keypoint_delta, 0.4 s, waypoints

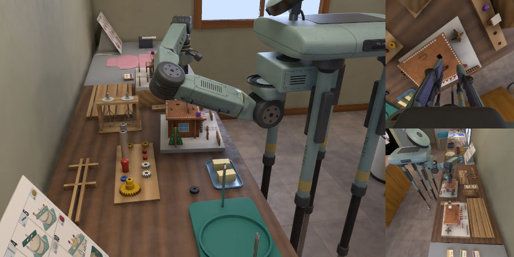R -38 484 1381, 0 100 0, 47 0 88, 31. Base. Camera 678, 0 45 89, 100 -1 0

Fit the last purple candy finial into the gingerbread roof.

R451539609481499518516499488 B500500500
